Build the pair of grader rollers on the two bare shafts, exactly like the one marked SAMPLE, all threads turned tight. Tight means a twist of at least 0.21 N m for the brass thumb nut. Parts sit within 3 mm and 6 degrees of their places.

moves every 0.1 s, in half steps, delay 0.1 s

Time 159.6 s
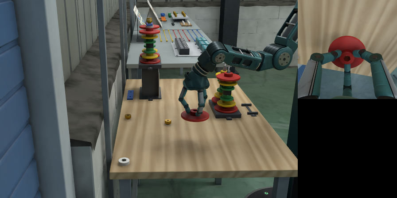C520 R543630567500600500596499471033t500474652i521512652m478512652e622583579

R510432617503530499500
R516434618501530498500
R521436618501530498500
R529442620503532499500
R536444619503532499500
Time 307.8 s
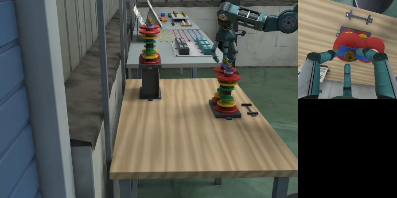C520 R587604659500600500470500405049t500468652i529517652m472516653e643554620

R449500519
R459500536i496497500
R481500550i493496499
R508500556i491495498
R536500543
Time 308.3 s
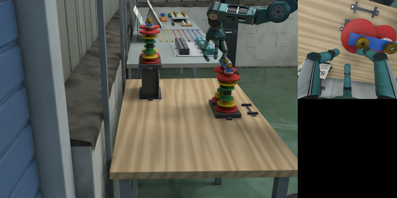C520 R579605667500600500469500405047t500468652i527516652m472516653e635544626

R554502521i498499500
R552502487i501500501
R538500463i502501501
R510500449i502501500
R488502449i502501500
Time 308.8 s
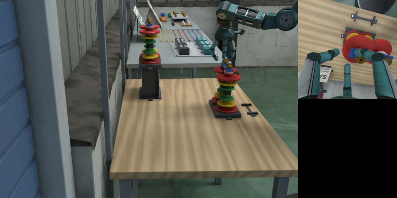C520 R590604665500600501470500405046t500468652i525515652m472516653e644553624

R463502462i502501500
R450502484
R450500513
R461500535
R483498552i494497499
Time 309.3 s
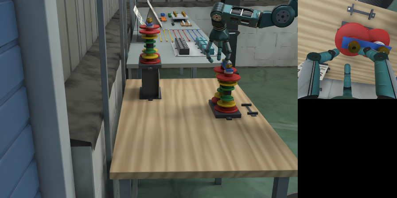C520 R580605661500600500470500405052t500468652i533519653m472516653e636547623

R506498557i493496499
R536500543i494497499
R552502522
R551502489i501500500
R538500463i502501501
